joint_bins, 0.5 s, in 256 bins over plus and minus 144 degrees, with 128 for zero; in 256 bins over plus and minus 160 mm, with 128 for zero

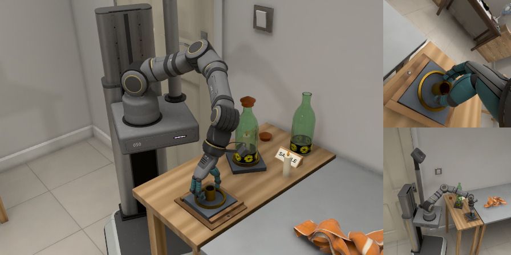R joints -61 64 -69 82 36 65 72, 536 105 54, -6 21 -98, 25 -94 -22, 40, tips 13 12 105, 20 65 105, 6 65 105. Torso joints 501. Base. Camera 1392 -170 774, -84 23 -50, 28 96 -4

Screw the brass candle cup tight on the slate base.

141 109 148 138 128 105 70 124 128 128 128 128 128 128 128 128 128 128 128 128 128
